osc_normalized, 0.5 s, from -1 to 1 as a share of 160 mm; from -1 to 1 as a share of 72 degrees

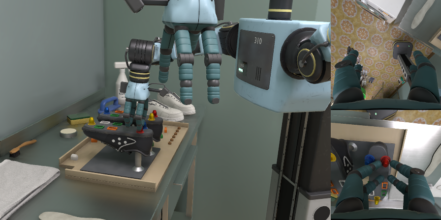R 430 -110 1080, 8 -3 -100, 38 93 0, 16, tips 18 -16 130, 19 16 131, -19 11 129, -19 -11 129. L 430 389 1311, 0 0 -100, 0 -100 0, 112, tips 19 66 131, 19 -66 131, -19 -66 131, -19 66 131. Base. Camera 574 853 1413, -23 -93 -28, -97 23 3

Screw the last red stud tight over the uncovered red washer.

[-0.025, 0.096, 0.001, -0.003, -0.001, 0.749, 0.66, 0.000, -0.004, 0.006, 0.000, 0.007, 0.000, 0.000, 0.030, 0.010, 0.000, -0.026, 0.009, 0.000, 0.000, 0.000, 0.000, 0.000, 0.000, -1.00, 0.000, 0.000, 0.000, 0.000, 0.000, 0.000, 0.000, 0.000, 0.000, 0.000, 0.000, 0.000, 0.000, 0.000, 0.000]
